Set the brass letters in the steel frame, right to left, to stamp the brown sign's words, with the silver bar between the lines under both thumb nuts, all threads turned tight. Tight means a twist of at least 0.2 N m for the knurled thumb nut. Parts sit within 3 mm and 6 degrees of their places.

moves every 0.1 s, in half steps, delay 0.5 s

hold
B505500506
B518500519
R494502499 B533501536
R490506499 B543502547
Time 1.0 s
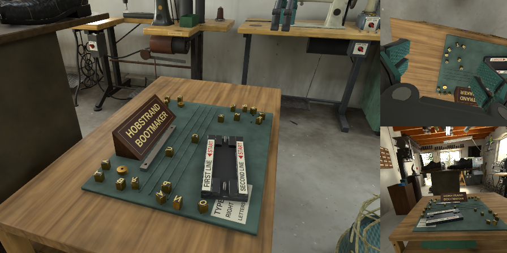C531 R569536458501600500460500408112e665413492

B545502549
B539501540
B525501526
hold
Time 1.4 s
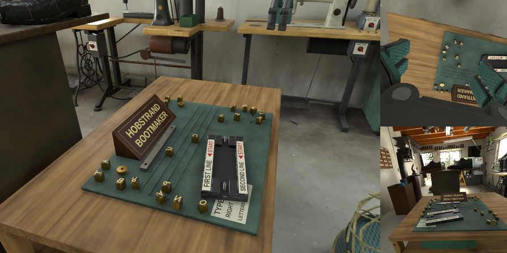C531 R559535453500600500465500406112e652413492

R508496502
hold
hold
hold
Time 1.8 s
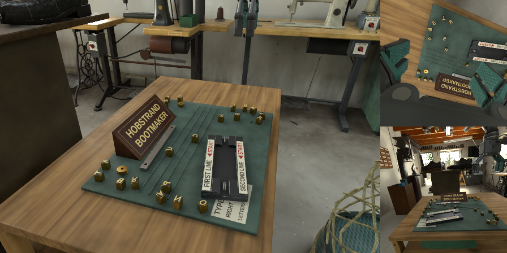C531 R536536440501600500476500403112e625413490

hold
hold
hold
hold
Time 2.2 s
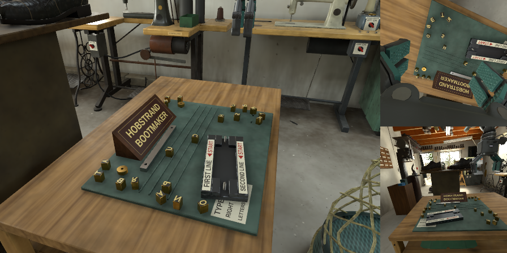C531 R536536440501600500476500403112e624413490

hold
R492500490500498500500
R484500477501494498500
R467500456501490496500
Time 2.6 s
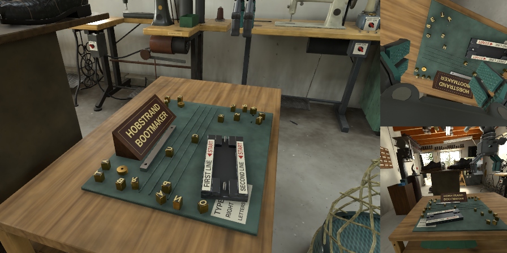C531 R536536440501600500476500403112e624413490

R453500435499486496500
R442500418499482496500e431530458
R434502409499480496500e424538452
R428500406499480496500e422542443
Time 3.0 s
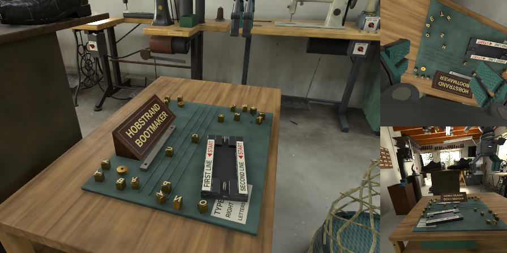C531 R535536438501600500478500403112e624413489

R428500406499480496500e425544440
R431502404499480496500e426548436
R431508404499480496500e427554432
R430532406499480496500e424566427
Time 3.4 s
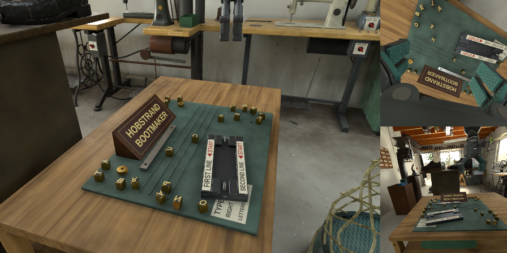C531 R524536424504600500489501401112e612417482

R430558408499480496500e420578422
R436584414501480498500e423588425
R445594427501484498500
R462584448500488500500
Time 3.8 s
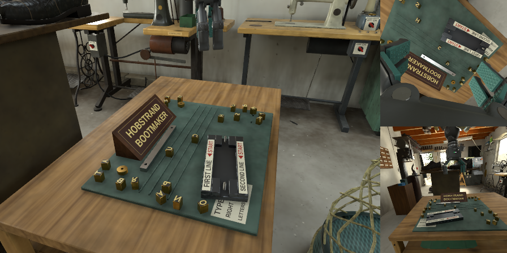C531 R507536401509600501506501400112e591430465

R477560471500492500500
R491530489
hold
R499500502
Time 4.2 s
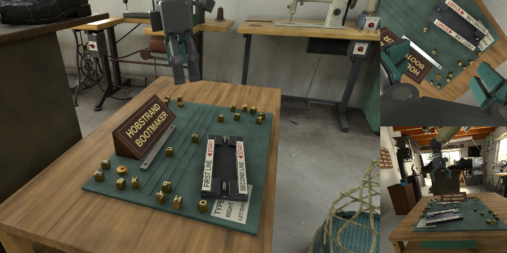C531 R495550384513599503519501402112e579444452

hold
R502500501499502502500
R517500505499510502500
R541498511499522504500
